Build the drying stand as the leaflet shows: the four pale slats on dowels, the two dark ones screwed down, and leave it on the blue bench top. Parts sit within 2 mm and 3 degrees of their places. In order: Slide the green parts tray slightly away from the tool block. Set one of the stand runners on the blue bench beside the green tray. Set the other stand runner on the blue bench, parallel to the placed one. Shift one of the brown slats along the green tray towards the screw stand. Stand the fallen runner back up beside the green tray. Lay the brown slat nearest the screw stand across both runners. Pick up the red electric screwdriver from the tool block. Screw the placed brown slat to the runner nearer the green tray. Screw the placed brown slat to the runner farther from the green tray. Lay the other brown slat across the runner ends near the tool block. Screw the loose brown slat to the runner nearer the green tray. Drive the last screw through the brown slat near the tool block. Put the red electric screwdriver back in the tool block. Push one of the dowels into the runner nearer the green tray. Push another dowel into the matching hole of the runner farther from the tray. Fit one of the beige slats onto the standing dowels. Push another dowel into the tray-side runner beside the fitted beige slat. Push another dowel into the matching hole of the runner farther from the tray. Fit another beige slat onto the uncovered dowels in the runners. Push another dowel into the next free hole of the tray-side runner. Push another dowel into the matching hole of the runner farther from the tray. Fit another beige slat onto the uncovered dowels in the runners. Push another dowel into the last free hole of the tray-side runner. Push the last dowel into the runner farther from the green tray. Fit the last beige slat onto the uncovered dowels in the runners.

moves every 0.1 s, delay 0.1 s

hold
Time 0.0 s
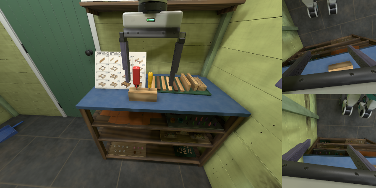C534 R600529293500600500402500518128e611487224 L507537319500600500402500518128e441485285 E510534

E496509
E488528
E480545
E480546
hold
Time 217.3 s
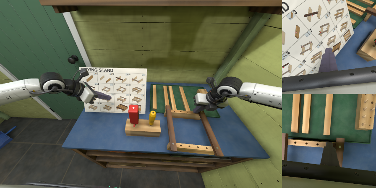C545 R584623332504597526599500484000e626538257 L454605345546577544569500428000e370542263 E505545

hold
hold
hold
R508487505499497500516
R518477510499494500500
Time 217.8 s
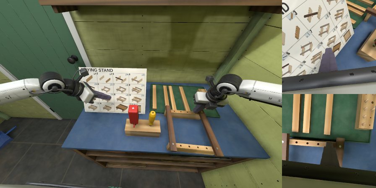C545 R584621332504597524599500484000e625537258 L454604345546577544569500428000e369542263 E505545

R529482517499493500500
R538494522499493500500
R542501525499493500500
R542504525499493500500
R541505525500493500500
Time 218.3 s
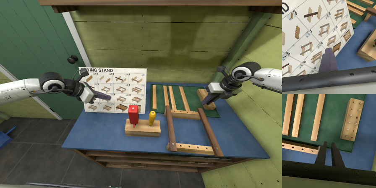C545 R605616344500598521600501499016e625536259 L454604345546577544569500428000e369542263 E505545

R540509523500493499500
R531518518500493499500
R520525512500494499500
R509518506500496499500
hold
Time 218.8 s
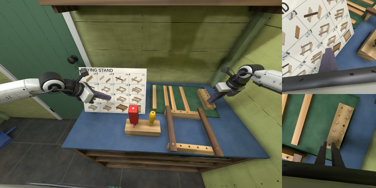C545 R619624352498598520599500510016e621542265 L454605344546577544569500428000e369542263 E505545

R500500500
hold
hold
hold
R500505500
R500510500
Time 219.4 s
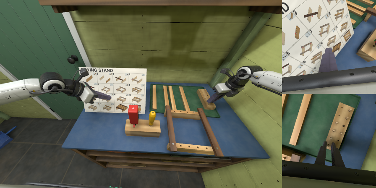C545 R619624352498598521599500510016e621542265 L454605345546577544569500428000e370542263 E505545

R499512500
R499510500
R500506500
hold
hold
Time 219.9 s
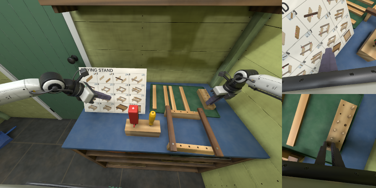C545 R619629352498598521599500510016e620544266 L454605345546577544569500428000e369542263 E505545

hold
R500500500500500500484
hold
hold
hold
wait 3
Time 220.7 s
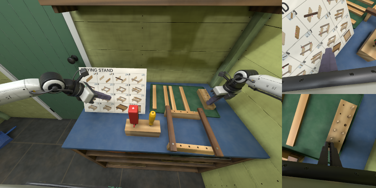C545 R619629352498598521599500510006e620544266 L454605345546577544569500428000e369542263 E505545

hold
R500494500
R500487500e502491498
R500484500e502489498
R499483500
R497481497499497500500
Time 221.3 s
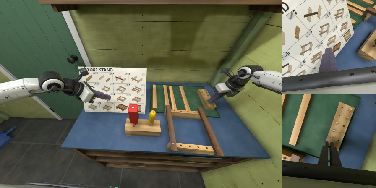C545 R619623352498598521599500510006e621540265 L454604345546577544569500428000e369541263 E505545

R495480491499494500500
R488482478500492500500
R480484466500491501500
R476489458500490501500
R474493456499490501500
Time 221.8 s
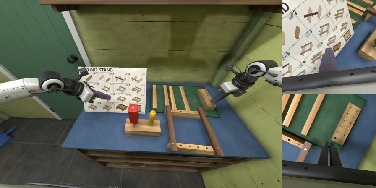C545 R610613339495598521597500525006e629535252 L454604345546577544569500428000e369541263 E505545

R474495456499490500500
R474495456499489500500
R474495455499489501500
R474496455499490501500
R474496456499490501500e506499473
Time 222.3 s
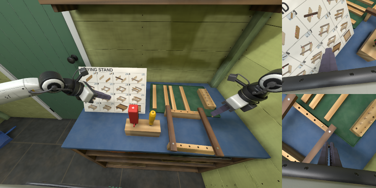C545 R597610317492598519591500542006e634536238 L454604345546577544569500428000e369541263 E505545

R474495455499489501500
R473496455499489500500
R474497456499490500500
R475501456499490501500
R476508459499489501500
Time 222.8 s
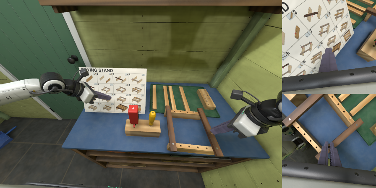C545 R582609290488598517580500560006e637538220 L454605345546577544569500428000e370542263 E505545

R484521473499491500500
R493530488499494500500
R497521496500496501500
R499507499
R500500500
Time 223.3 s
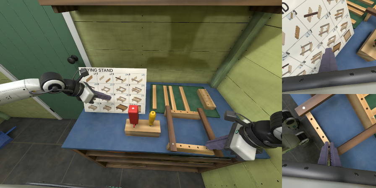C545 R577619282485598515573501568006e637539218 L454605345546577544569500428000e369542263 E505545

hold
hold
R501502501
R502505501
R501507500
R500508500
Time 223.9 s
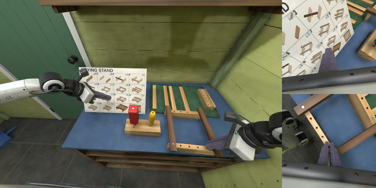C545 R577620283485598515573500568006e637539218 L454605345546577544569500428000e369542263 E505545

R500509500
R500509500
hold
R501506500
hold
hold
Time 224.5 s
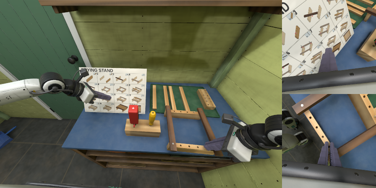C545 R577622283485598515573500569006e637540219 L454605345546577544569500428000e370542263 E505545

R501503501499500500510
R501500501499500500509
hold
hold
R500500500
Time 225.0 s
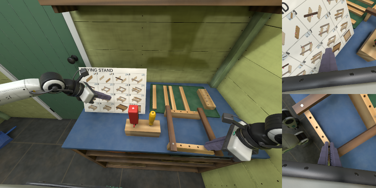C545 R577622283485598515573501569014e637540219 L454605345546577544569500428000e369542263 E505545

R500499499
R500496499
R500493500
R501492499
R501493498500500499500
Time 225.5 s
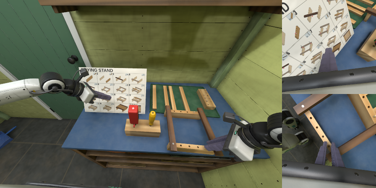C545 R578620283485598515573501569015e637539218 L454605345546577544569500428000e369542263 E505545

hold
hold
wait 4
R500501499
hold
hold
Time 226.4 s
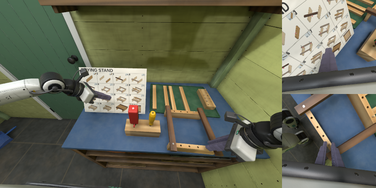C545 R578619282486598515573500569015e637539218 L454605345546577544569500428000e369542263 E505545

hold
R500500500500501500485
hold
R500500500500500500500
hold
R500501500
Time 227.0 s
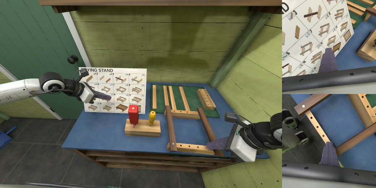C545 R578619282486598515573500568000e637539218 L454605345546577544569500428000e369542263 E505545

R500504500
R500509499
R501514498
R501520497
R502523496
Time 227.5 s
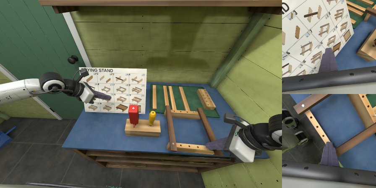C545 R578622282486598516573499568000e637540218 L454605345546577544569500428000e370542263 E505545

R502523496
R502522496
hold
hold
hold
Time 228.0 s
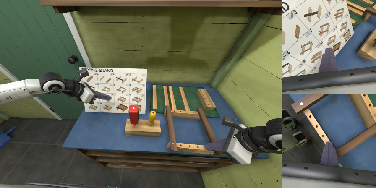C545 R578624282486598517573498568000e638540218 L454605345546577544569500428000e370542264 E505545

R501508498
R500498499
R500496500
hold
hold
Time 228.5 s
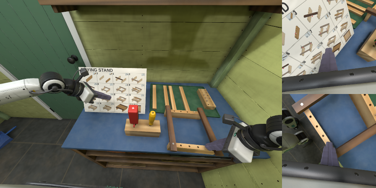C545 R578622282486598515573500568000e637540218 L454604345546577544569500428000e369542263 E505545

hold
R500500500
hold
R500491503501502501537
R501476508502506501500
R501472520502510502500
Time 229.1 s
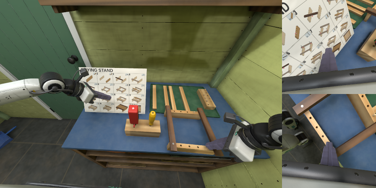C545 R578619283486598516575500566000e637539218 L454605345546577544569500428000e369542263 E505545

R502481536502512502500
R503493548503512502500e498494534 Le499500500
R503501551503512502500e495494537
R503504552504512502500e494496535
R503506551504511501500e492497535
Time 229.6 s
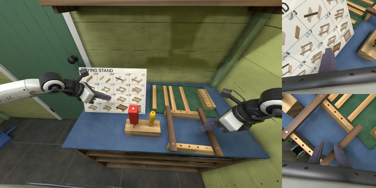C545 R579613305487596523588500548037e636537230 L454605345546577544569500428000e369542263 E505545

R504506551503511501500
R503505551503511501500
R503505551504511501500
R504506551504511501500
R504506551504511501500
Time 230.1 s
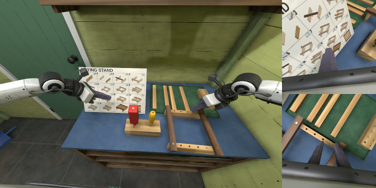C545 R581616336491594532596500527037e628537253 L454604345546577544569500428000e369542263 E505545

R504506550504511501500
R504505551505511500500
R504506551504511500500e476502532
R504509550504512500500e473505531
R505515547505513500500e472512529
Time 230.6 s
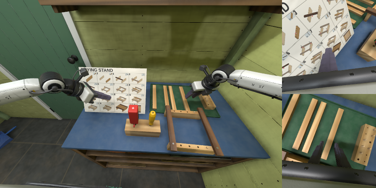C545 R584618361497592538600500508037e619538268 L454604345546577544569500428000e369542263 E505545

R504525537504512500500
R503532522504510500500
R502529509503507499500
R502515503
R501503501
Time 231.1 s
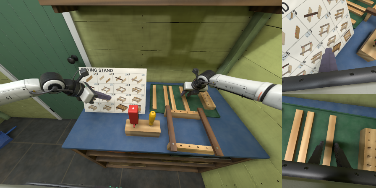C545 R585631375504590543599500490037e606547279 L454605345546577544569500428000e369542263 E505545

hold
hold
R500507499
R500513499
R500515499
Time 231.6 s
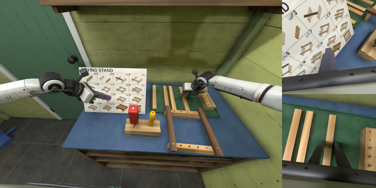C545 R585634375504590543600500490037e606548279 L454605345546577544569500428000e369542263 E505545

R500512500
R500507499
hold
R500500500
hold
R500500500500500500463
R500500500
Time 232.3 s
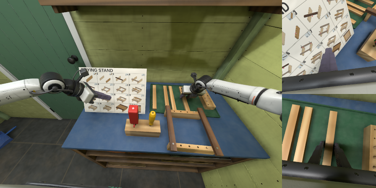C545 R585638374504590543600500490037e605550279 L454605345546577544569500428000e369542263 E505545

hold
hold
hold
hold
R500487500
R500473500
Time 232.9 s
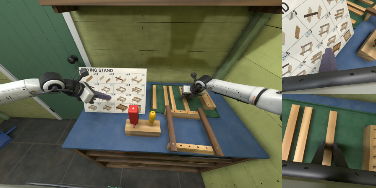C545 R585637374504590543600500490027e605550279 L454605345546577544569500428000e369542263 E505545

R500461500
R499456497
R499463483
R498476468e525481478
R498489457
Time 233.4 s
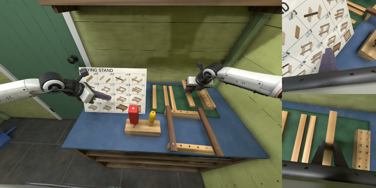C545 R585617369505590544600500490027e612541275 L454605345546577544569500428000e370542263 E505545

R497496452
R497500450
R497500450
R497500450499501500500
R497500451e516498471
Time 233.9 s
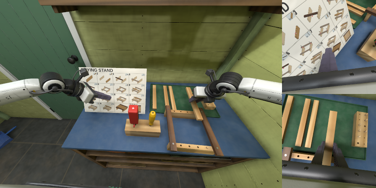C545 R583615343505590544599500490027e625537259 L454605345546577544569500428000e369542263 E505545

R497500450e516498468
R497500450e514500468
R496501450
R496503453
R497513463
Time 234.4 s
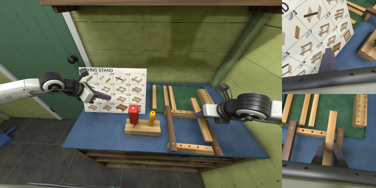C545 R581614316505590544599500489027e633537241 L454604345546577544569500428000e369542263 E505545

R499520475
R499514489500500501500
R499505497
hold
R500500500
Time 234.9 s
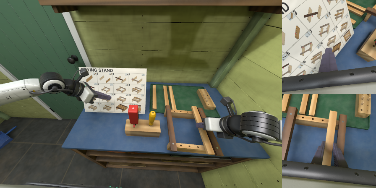C545 R580620307504590544599501489027e635540234 L454605345546577544569500428000e370542263 E505545

hold
R502501501500500499500
R503502501500499499500
hold
R501501500
R501502500
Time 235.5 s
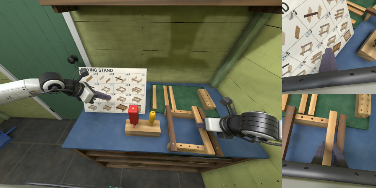C545 R581621307505590544600500490027e635540234 L454604345546577544569500428000e369542263 E505545

R500504500
R500507499
R501509498
R502509497
R502508498499500500500
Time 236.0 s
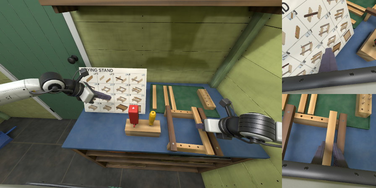C545 R581623308505590544600500490027e635541234 L454605345546577544569500428000e370542263 E505545

hold
hold
R502512496497500500500
R503516495495501500500
R503520494494501500500
R504522493
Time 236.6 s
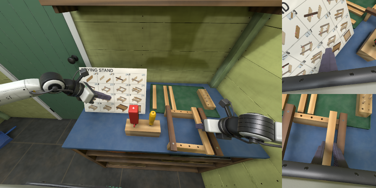C545 R581624308505590544600500490027e635541235 L454605345546577544569500428000e370542263 E505545

R504522493494501500500
hold
hold
R502511496497501500510
R501501499499500500504
R500499500500500500500
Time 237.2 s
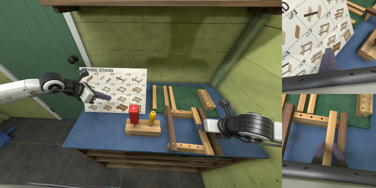C545 R581624307505590543599500490027e635541234 L454605345546577544569500428000e370542263 E505545

R500499500
hold
R498499500
R498495500
R499490500
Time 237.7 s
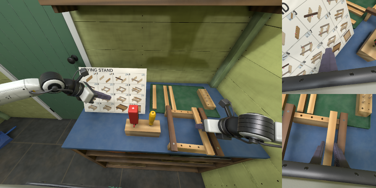C545 R581623307505590543599500490031e635541235 L454604345546577544569500428000e369542263 E505545

R500487500
R500486500e501493499
R500491500
hold
hold
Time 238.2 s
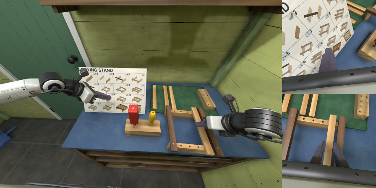C545 R581617307505590543599500490031e635538234 L454604345546577544569500428000e370542263 E505545

R508495513500500500485
R516490526501500500500
R521493536
R523500540501500500500
R524503542502500500500
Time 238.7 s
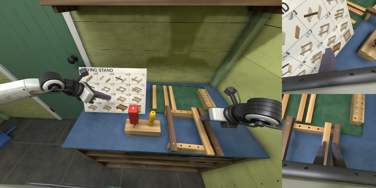C545 R587615317505590544599500490016e635538235 L454604345546577544569500428000e369542263 E505545

R525503542
R526503542502501499500e494498520
R525503542e492498521
R525503542502500500500e492500522
R525503542502500500500e491502523
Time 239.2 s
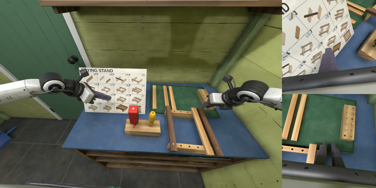C545 R600617340505589546599500489016e632538246 L454605345546577544569500428000e370542263 E505545

R525503542e488502525 L500500500
R525503542502501499500e486503526
R525504542
R525506540
R520511533502500500500
